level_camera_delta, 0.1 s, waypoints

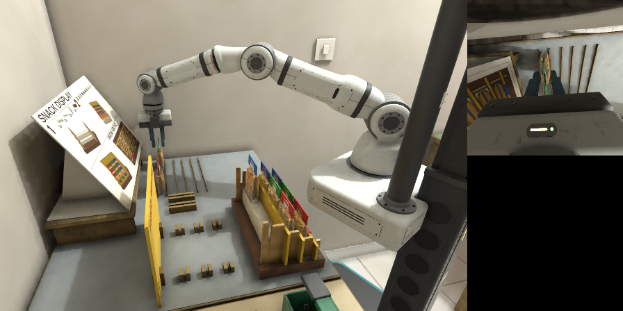R -277 439 968, 0 100 0, 97 0 24, 23. Base. Camera 537, 0 45 89, 100 0 0

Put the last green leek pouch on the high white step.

R500499500500501500477 B501500500
